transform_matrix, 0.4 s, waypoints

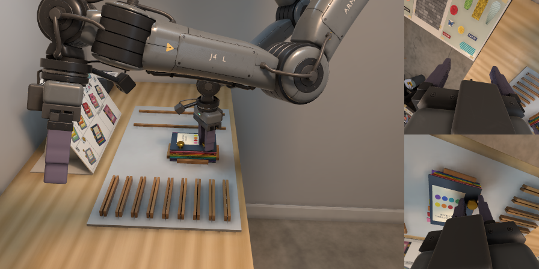R 174 -152 890, -1 0 -100, -3 100 0, 31. L 635 266 1179, 25 28 -93, -12 -94 -31, 94. Base. Camera 657 779 1496, -39 -78 -48, -90 43 4
right matrix: -1.000 -0.026 -0.005 0.174 -0.026 1.000 0.002 -0.152 0.005 0.002 -1.000 0.890; gripper: 0.031
left matrix: 0.961 -0.116 0.249 0.635 -0.186 -0.943 0.276 0.266 0.203 -0.311 -0.928 1.179; gripper: 0.094
base: 0.000 0.000 0.000

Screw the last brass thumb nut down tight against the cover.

right matrix: -0.935 -0.354 0.002 0.177 -0.354 0.935 -0.001 -0.150 -0.002 -0.002 -1.000 0.891; gripper: 0.035
left matrix: 0.961 -0.116 0.249 0.635 -0.185 -0.943 0.275 0.266 0.203 -0.311 -0.929 1.180
